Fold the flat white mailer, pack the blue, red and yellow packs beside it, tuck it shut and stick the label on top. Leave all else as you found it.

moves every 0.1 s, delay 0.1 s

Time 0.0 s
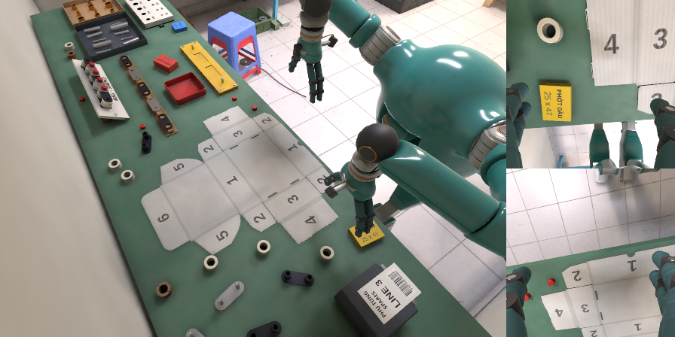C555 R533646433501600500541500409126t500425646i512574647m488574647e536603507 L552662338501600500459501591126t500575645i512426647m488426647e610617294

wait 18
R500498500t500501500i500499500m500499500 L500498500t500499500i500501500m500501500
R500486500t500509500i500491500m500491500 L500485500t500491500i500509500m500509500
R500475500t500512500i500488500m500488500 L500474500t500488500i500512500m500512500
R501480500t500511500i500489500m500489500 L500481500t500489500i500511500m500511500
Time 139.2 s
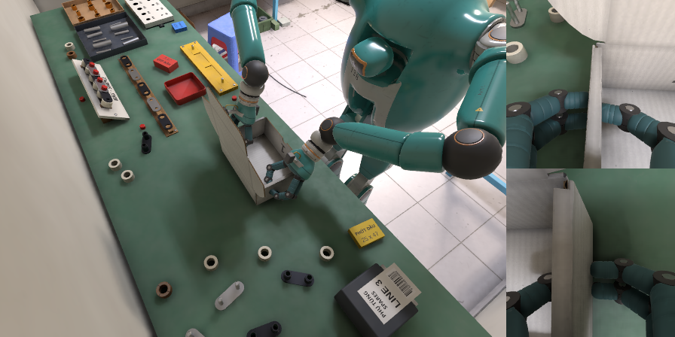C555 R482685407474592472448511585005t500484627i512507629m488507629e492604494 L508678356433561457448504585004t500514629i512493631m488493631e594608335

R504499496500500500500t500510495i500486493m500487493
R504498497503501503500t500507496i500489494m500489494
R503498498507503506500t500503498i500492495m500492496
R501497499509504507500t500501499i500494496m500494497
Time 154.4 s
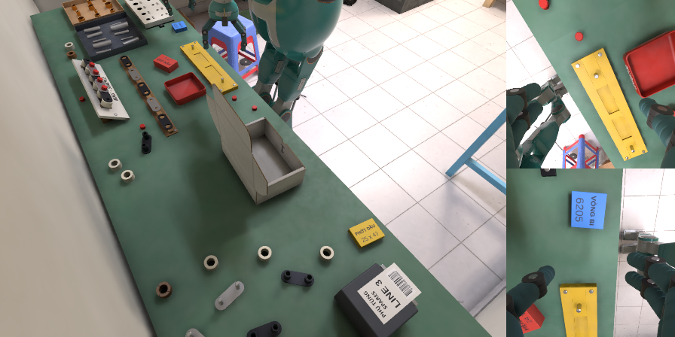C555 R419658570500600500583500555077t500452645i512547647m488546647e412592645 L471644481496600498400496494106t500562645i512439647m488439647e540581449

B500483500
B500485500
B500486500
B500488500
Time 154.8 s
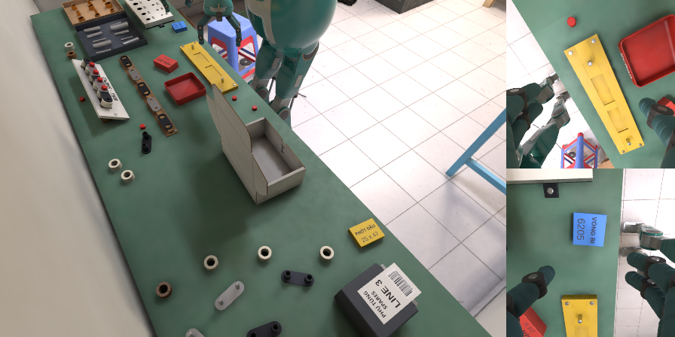C555 R415658575500600500583500555077t500452645i512547647m488546647e408592650 L468644487496600498400496494106t500562645i512439647m488439647e536581454

B500491500
B500493500
B500495500
hold
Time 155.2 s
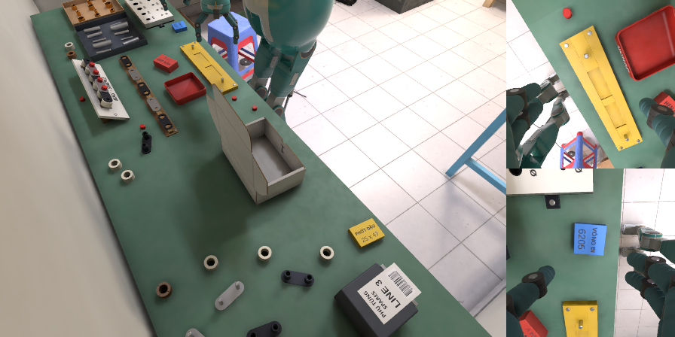C555 R413658578500600500583500555077t500452645i512547647m488546647e407592653 L466644490496600498400496494106t500562645i512439647m488439647e534581457

hold
hold
L494502502500502500500
L485504506500505500500
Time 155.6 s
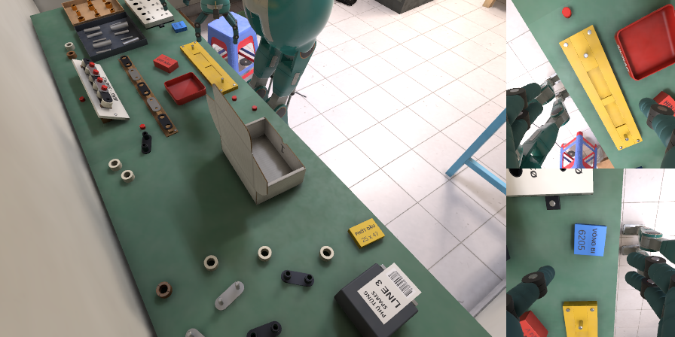C555 R414658578500600500583500555077t500452645i512547647m488546647e407592653 L465644490496600498400496495106t500562645i512439647m488439647e533581457

L472508510500509499500
L461511513500513499500
L454513516500515499500
L452513517500515499500
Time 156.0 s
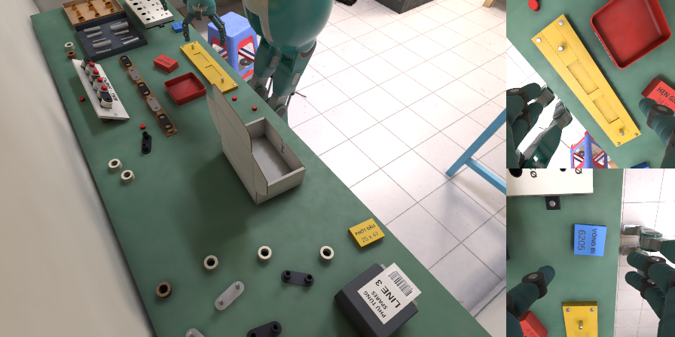C555 R413658578500600500583500555077t500452645i512547647m488546647e407592653 L449648495497600499401498513106t500562645i512439647m488439647e516586462

L452513517500516500500
L452513517500516500500
L452513517500516500500
L452513517500516500500
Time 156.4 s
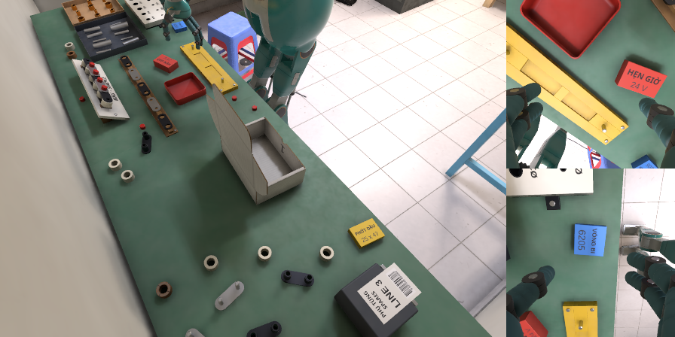C555 R413658578500600500583500555077t500452645i512547647m488546647e407592653 L428654503499600500407499536106t500562645i512439647m488439647e497592473

L454513516500515500500
L458512515500514500500
L469508511499511500500
L480505507499507500500
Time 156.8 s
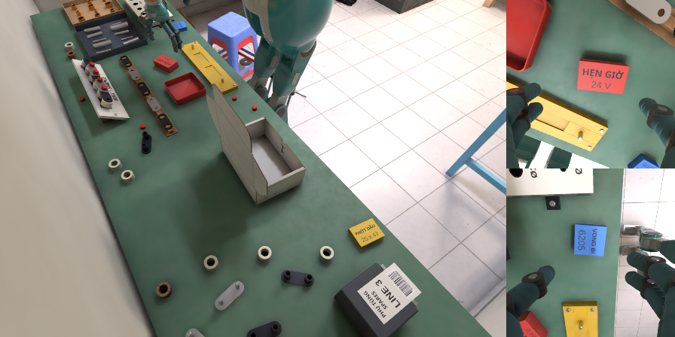C555 R413658578500600500583500555077t500452645i512547647m488546647e407592653 L410659509501600500416500555106t500562645i512439647m488439647e482597490

L490502502
hold
L500500500500500501500
hold
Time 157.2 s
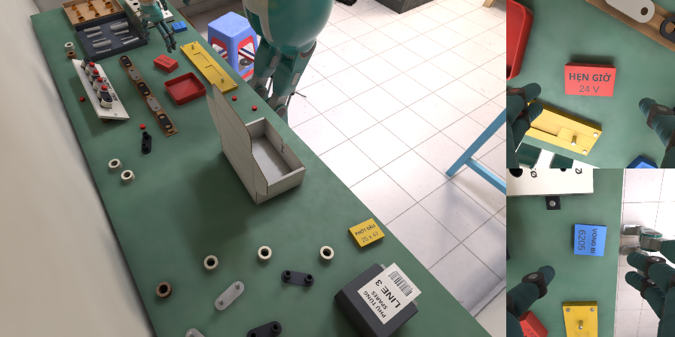C555 R413658578500600500583500555077t500452645i512547647m488546647e407592653 L408659510500600500418500557106t500562645i512439647m488439647e480597492

L500500500
R500501500 L500501500
R499506501500502500500 L500505500
R499513502500503500500 L500512500
R498524503500505500500 L500522500
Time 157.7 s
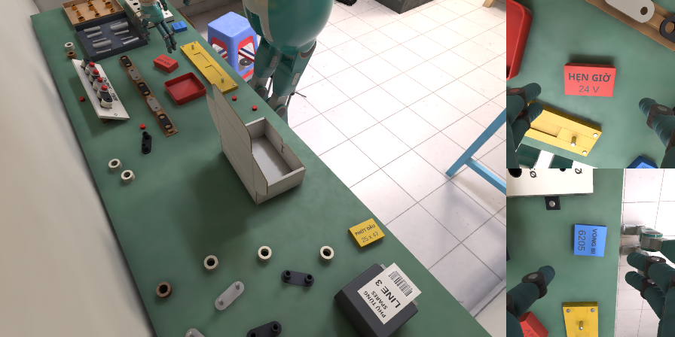C555 R413660579500600500584500554077t500452645i512547647m488546647e407594654 L408661510500600500418500557106t500562645i512439647m488439647e480599492

R497533504500507500500 L501529501
R497535503500507500500 L501531501
R498532502500505500500 L500529500
R500528502 L500525500
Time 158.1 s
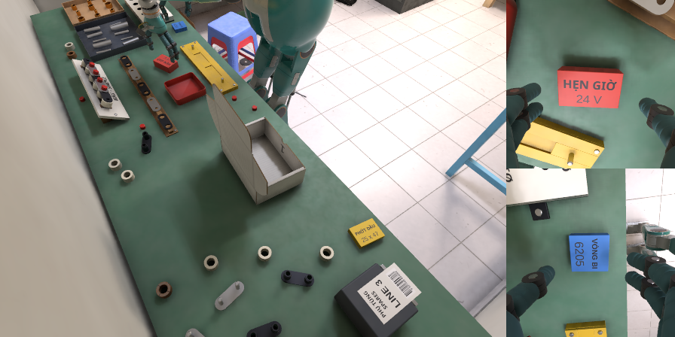C555 R412674580500600500589500546077t500452645i512547647m488546647e406601654 L408673510500600500418500557106t500562645i512439647m488439647e480606493

R500523501 L501520500
R500516500 L500514500
R500510500 L500509500
R500504500 L500504500
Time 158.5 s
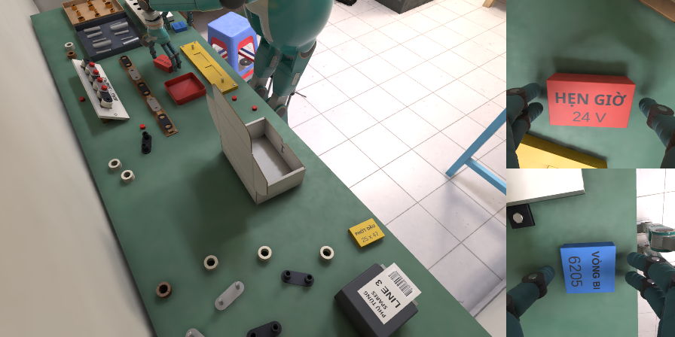C555 R412683580500600500589500545077t500452645i512547647m488546647e406605653 L408681510500600500418500557106t500562645i512439647m488439647e479609494

R500501500
Rm500501500
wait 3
L500500500
Rm500502499
hold
hold
Rt500505500i500495500m500495500 Lt500494500i500504500m500505500
hold
